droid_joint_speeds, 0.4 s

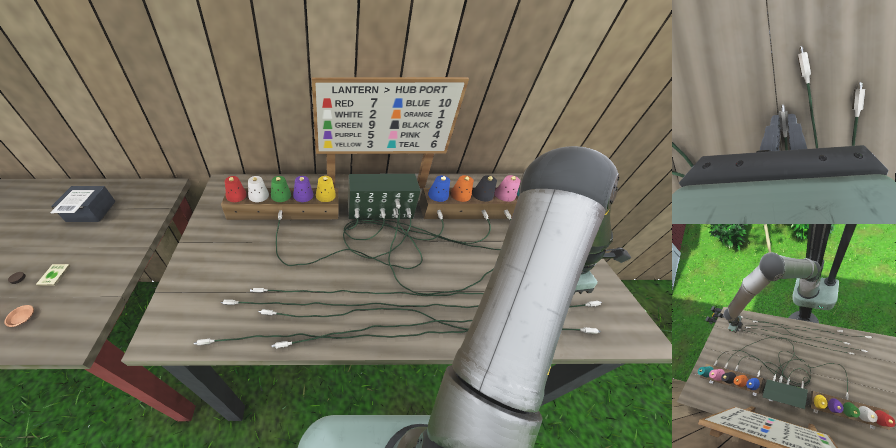R joints 25 49 -28 95 19 32 32, 434 -449 18, -1 -25 -97, -100 0 1, 11. Torso joints 491. Base. Head 0 46. Camera 13 150 704, 70 0 -72, 0 -100 0

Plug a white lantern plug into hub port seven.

[-0.09, -0.16, -0.06, 0.04, -0.07, 0.11, 0.00, 1.00, 0.000, 0.000, 0.000, 0.000, 0.00, 0.00]
